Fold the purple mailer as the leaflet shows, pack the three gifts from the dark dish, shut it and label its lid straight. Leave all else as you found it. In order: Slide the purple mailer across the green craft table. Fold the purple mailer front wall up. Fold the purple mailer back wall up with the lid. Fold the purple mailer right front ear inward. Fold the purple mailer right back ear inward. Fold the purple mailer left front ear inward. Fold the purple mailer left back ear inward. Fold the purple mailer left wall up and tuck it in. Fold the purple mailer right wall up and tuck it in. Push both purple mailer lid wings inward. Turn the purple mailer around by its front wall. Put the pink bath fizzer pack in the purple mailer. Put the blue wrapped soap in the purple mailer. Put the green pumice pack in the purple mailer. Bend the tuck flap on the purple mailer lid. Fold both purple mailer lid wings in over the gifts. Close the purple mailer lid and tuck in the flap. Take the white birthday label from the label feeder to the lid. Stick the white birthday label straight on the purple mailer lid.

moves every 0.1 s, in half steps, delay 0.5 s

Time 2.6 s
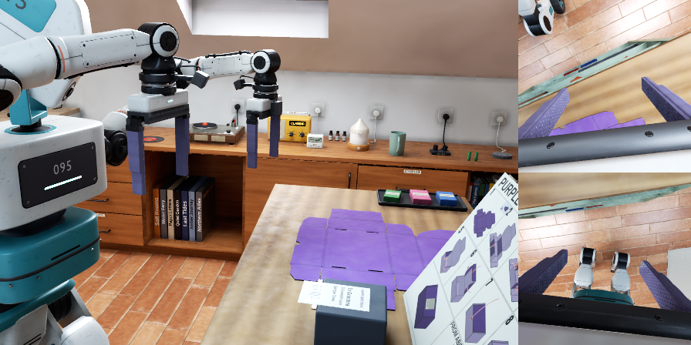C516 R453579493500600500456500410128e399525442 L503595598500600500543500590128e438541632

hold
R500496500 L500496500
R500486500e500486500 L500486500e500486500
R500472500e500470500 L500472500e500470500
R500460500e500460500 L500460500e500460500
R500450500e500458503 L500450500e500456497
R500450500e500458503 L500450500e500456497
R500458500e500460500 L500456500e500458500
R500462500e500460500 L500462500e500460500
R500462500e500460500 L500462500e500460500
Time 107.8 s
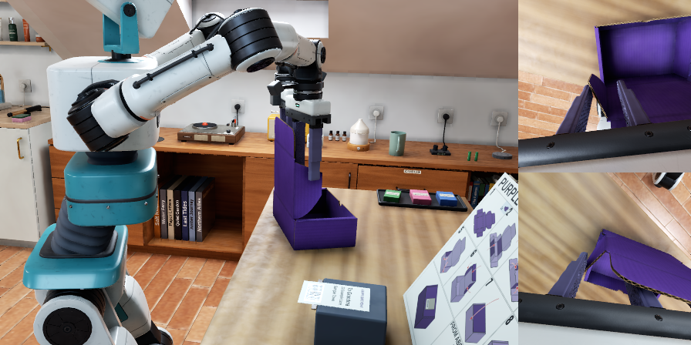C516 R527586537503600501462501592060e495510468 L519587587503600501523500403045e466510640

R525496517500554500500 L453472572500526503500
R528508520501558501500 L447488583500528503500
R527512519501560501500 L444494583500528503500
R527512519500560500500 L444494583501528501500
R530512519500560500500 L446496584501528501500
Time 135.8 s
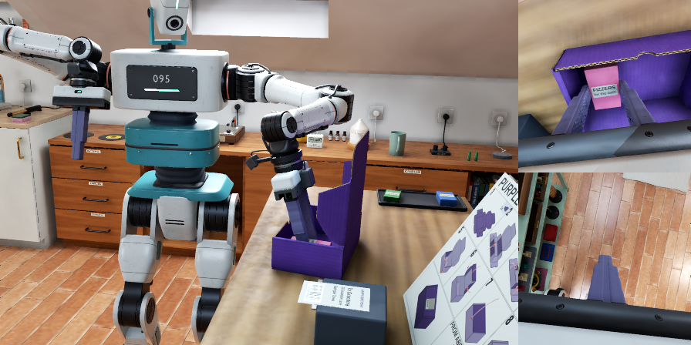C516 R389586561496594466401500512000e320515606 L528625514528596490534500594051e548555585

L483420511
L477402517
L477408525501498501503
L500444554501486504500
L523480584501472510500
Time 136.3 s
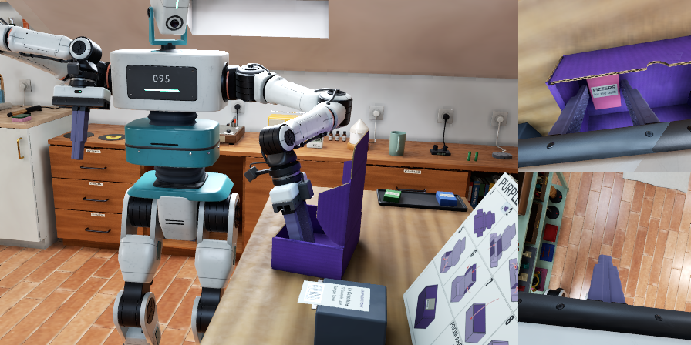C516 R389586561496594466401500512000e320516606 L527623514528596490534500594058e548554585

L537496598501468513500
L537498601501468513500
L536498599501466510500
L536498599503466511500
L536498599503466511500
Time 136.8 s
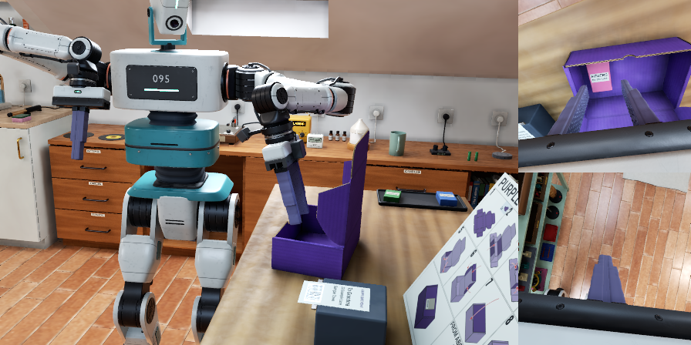C516 R388586561496594466401500512000e320516606 L524605524526596491528501596058e554549591

L535498601503466511500
L536498599503466511500
L539498596501466513500e519490613
L549498589501466510500e509496615
L560500578501468507500
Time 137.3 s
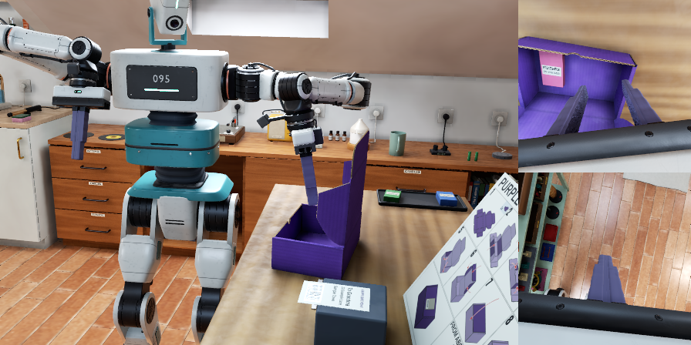C516 R389586561496594466401500512000e320516606 L535604553516599498494503600061e567547615

L577504561501468504500
L590506549503470500500
L597506542501470499500e488496556
L596506540501470499500e490504547
L596506540501470499500
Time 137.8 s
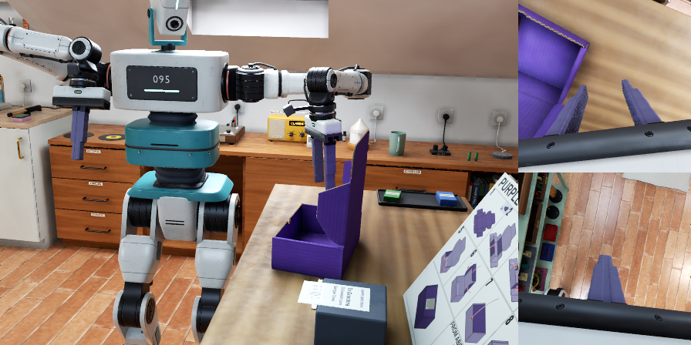C516 R389586561496594466401500512000e320516606 L548603578507600502463501593061e571545646

L596508540500472497500
L596508540501472496500
L596506538503470497500
L597508536504470496500e501500496
L600510536509470494500e506504483
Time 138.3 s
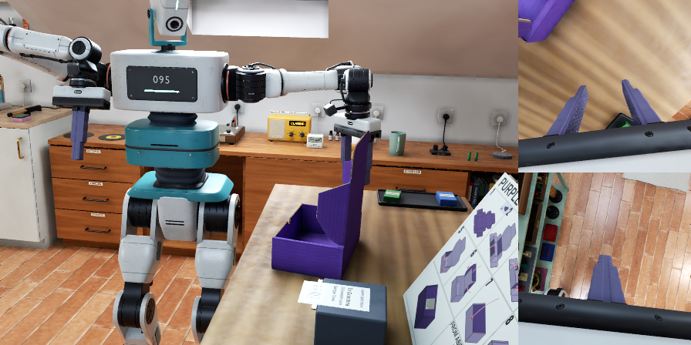C516 R389586561496594466401500512000e320515606 L573605590505600505438499578061e568544662

L599510535510468493500
L599510532511468492500
L599510532511470492500
L599510532513470493500
L597510528513470493500
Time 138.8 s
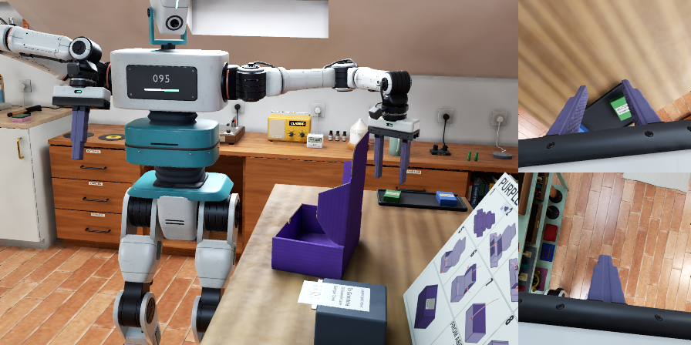C516 R389586561496594466401500512000e320516606 L597607600505599509420499560061e567543664

L592508525511472492500
L578508522509478492500
L562506517507482493500
L538504510504488496500
L516502502503496497500
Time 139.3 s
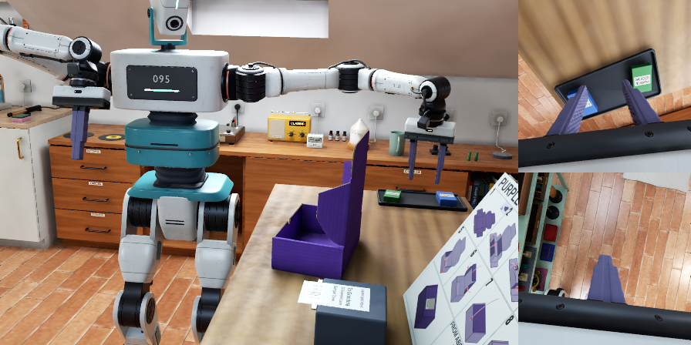C516 R389586561496594466401500512000e320516606 L627610610505597523405497531061e570542649

hold
hold
hold
hold
hold
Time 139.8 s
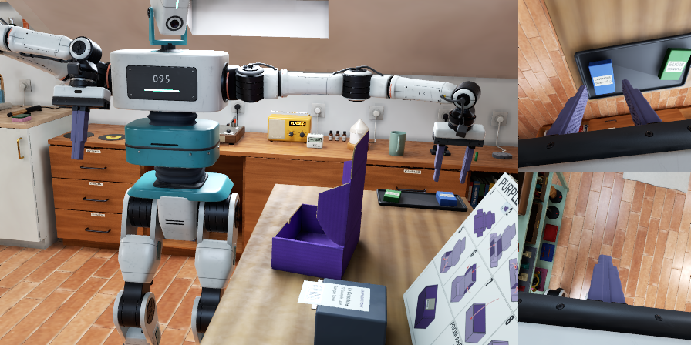C516 R389586561496594466401500512000e320516606 L640611615504596528401499516061e570546631

L499500499
hold
hold
L501536510
L503570523
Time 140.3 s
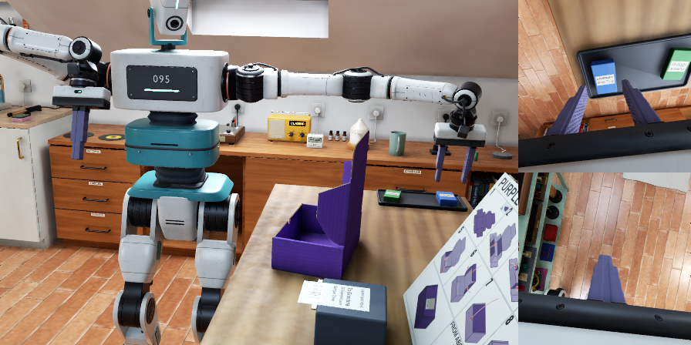C516 R389586561496594466401500512000e320516606 L640611615505596529401500517061e570545631

L504572524
L503554517500500500497
L501528507
hold
hold
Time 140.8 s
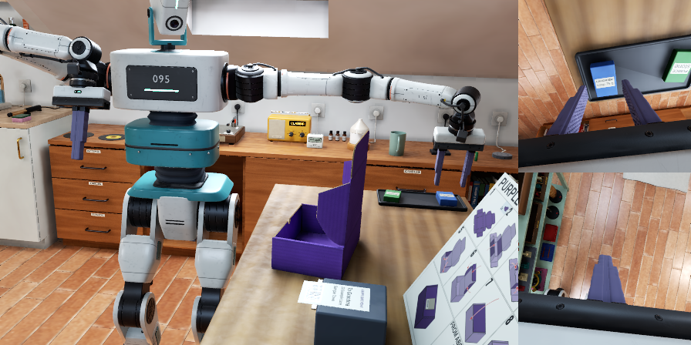C516 R389586561496594466401500512000e320516606 L640619617505596529401500517061e571546632

L499500499499500501497
hold
L500500500500500500497
hold
L500500500500500500497
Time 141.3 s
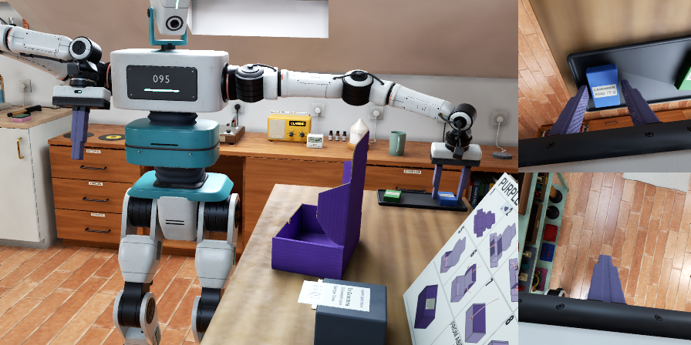C516 R389586561496594466401500512000e320516606 L641626619505596529401500517058e571547631

L500500500
L500500500500500500497
hold
L500500500500500500497
hold
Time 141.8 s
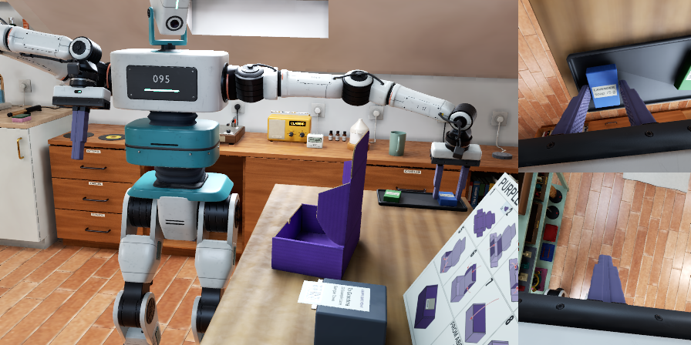C516 R389586561496594466401500512000e320516606 L641626619505596529401500517050e571547631

L499494499
L490458496
L479424493499502501500e502480557
L460432488496510501500e499480579
L441462480493516501500
L427478474491520503500
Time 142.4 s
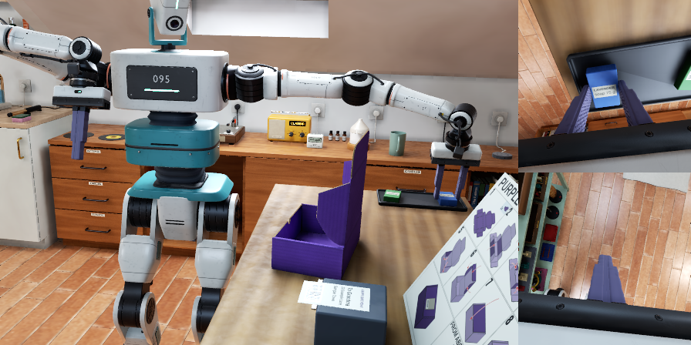C516 R389586561496594466401500512000e320516606 L641626619505596529401500517048e571547631

L411484470490524507500
L400488467489524508500
L397488464487524507500e487498555
L397488461487526507500e487504547
L396488462489526508500e488504537
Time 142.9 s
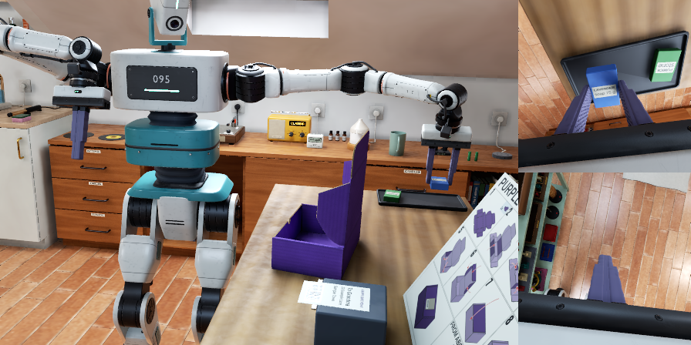C516 R389586561496594466401500512000e320516606 L626612614507597523405500530048e570541651

L394488464490524507500e491504525
L397490464493524507500e494504517
L397490464494526506500e499504504
L397490464499526504500e504502487
L397490464500526503500e509502475
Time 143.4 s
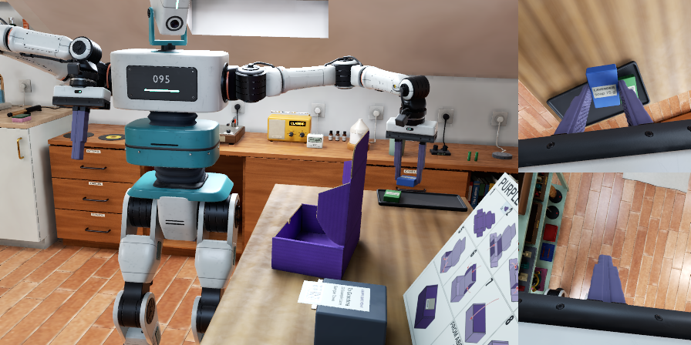C516 R389586561496594466401500512000e320516606 L601608605507599511413500550048e566540666

L398492462500524503500e512506469
L398490462499524504500
L398490462499526504500
L401490462500526503500
L404490457501528501500
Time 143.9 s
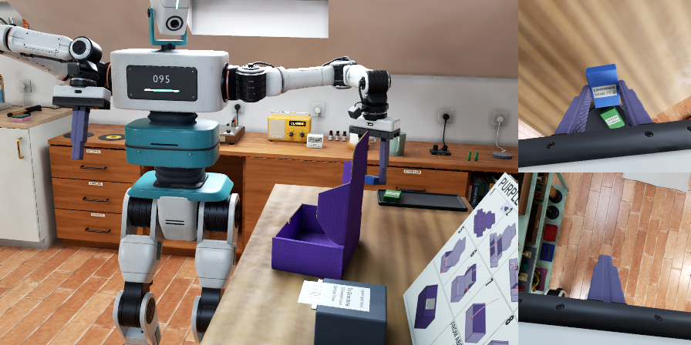C516 R389586561496594466401500512000e320515606 L571605594507600506429501571048e566541666

L416492446501534499500
L438494432500546492500
L458496420500556489500
L468496411500560486500
L471496408502560484500
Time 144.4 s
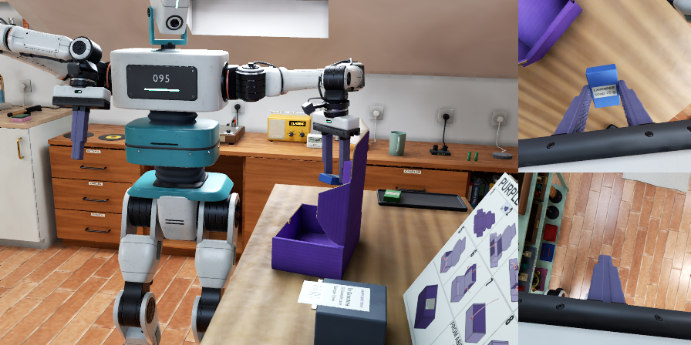C516 R389586561496594466401500512000e320515606 L547603584507600504447500585048e570542651

L470496406502560484500
L475502409499556484500
L492512418500550486500
L510526434500538489500
L527536456499520496500
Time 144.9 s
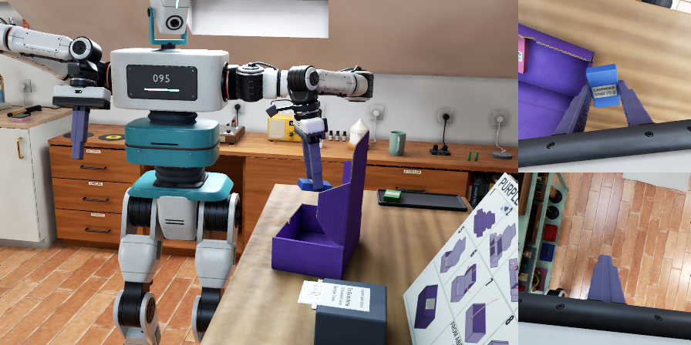C516 R389586561496594466401500512000e320515606 L535601562519598499495502600048e569546620

L533534476
L521520493
hold
hold
L500498500
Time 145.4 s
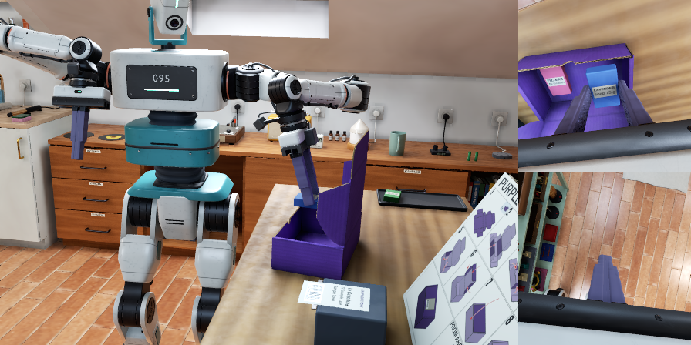C516 R389586561496594466401500512000e320515606 L535607542527596491534499594048e563550606

L503514500
L507556501
L510584504
L507580507
L504556507499500499507
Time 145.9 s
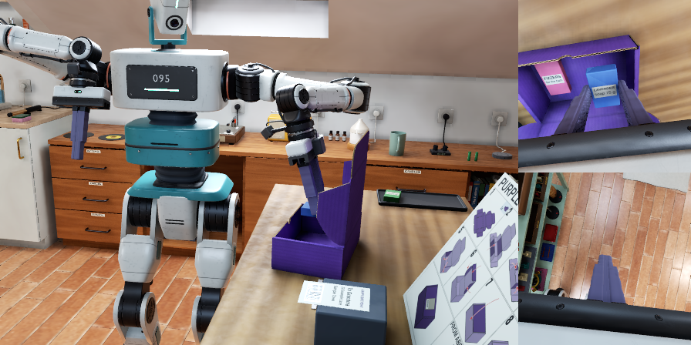C516 R389586561496594466401500512000e320515606 L537609542527596490534500594048e564550607

L501528504
hold
hold
L497484500
L487444501
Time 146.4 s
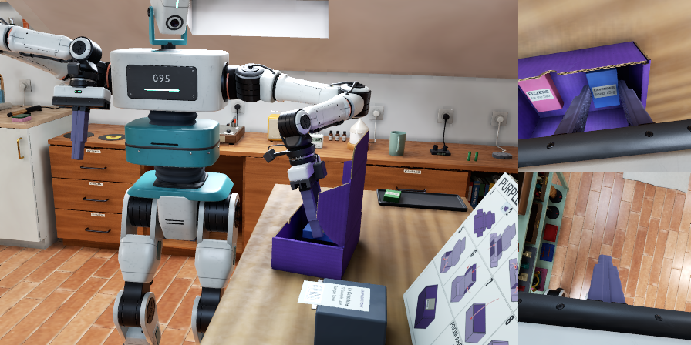C516 R389586561496594466401500512000e320515606 L538626543528596490534500594048e564554609

L477412503e499478490
L470402504
L477418517501492504500
L502454554503472511500
L526484586501456516500
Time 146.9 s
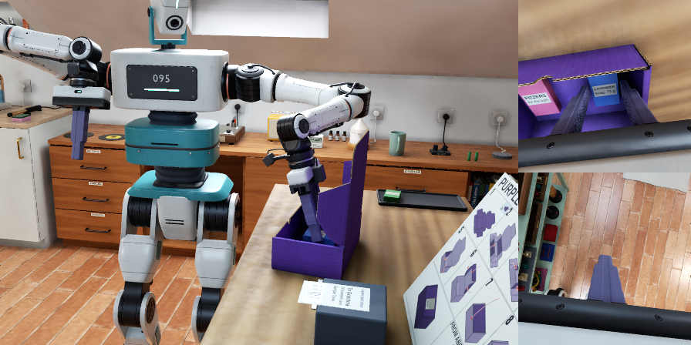C516 R389586561496594466401500512000e320515606 L537622543528595490534500594055e565553609

L535494598501452518500
L533494596501450518500
L536494594501450518500
L540496589503452517500
L552498584503456511500
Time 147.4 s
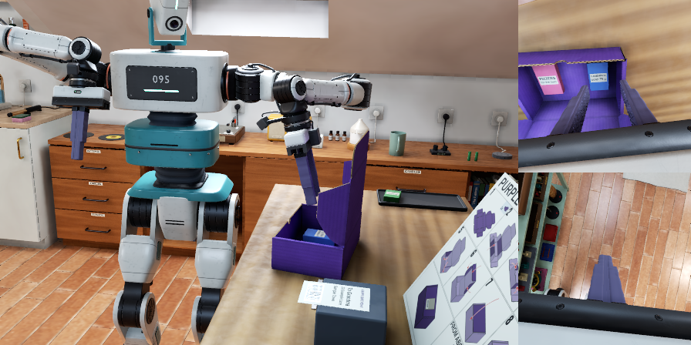C516 R389586561496594466401500512000e320516606 L537605556521598495512502599055e567548616

L563504575503458506500e492492603
L573508568501462501500
L577508564501464499500
L579510563501464499500
L580510561503464497500
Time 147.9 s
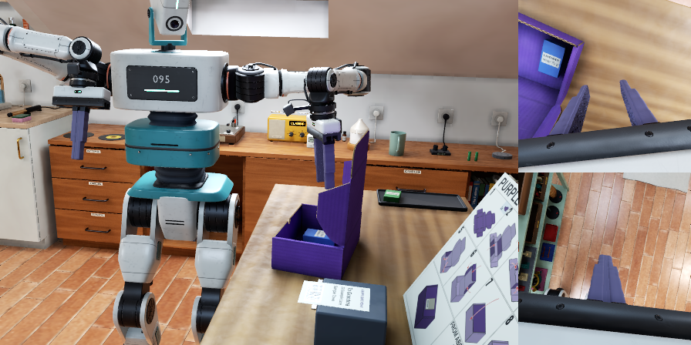C516 R389586561496594466401500512000e320516606 L547603579508600502471501596055e571542646

L580510561504462496500
L583512561507462493500e484494535
L583514561513460490500e491496520
L583514559514460489500
L583514556516460487500
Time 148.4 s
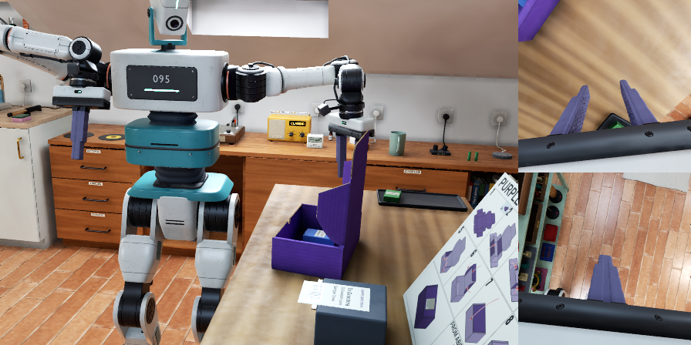C516 R389586561496594466401500512000e320516606 L569606598507600506437500577055e565539668

L577514553514462489500
L563512544513470490500
L545508531510478493500
L521502516
hold
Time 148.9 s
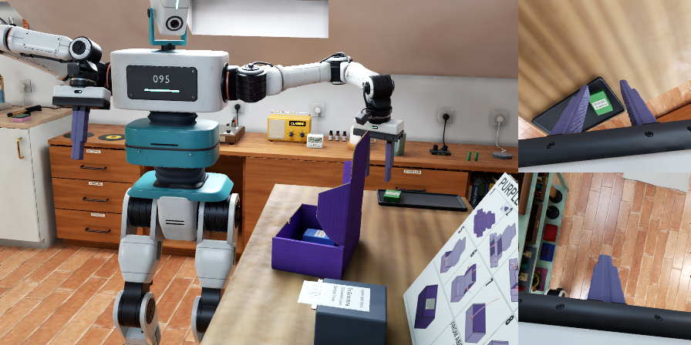C516 R389586561496594466401500512000e320516606 L592610615510597521412499548055e563537672

hold
hold
L506536509500498500504e501512501
L513570518e501514501
L511572520e500510503
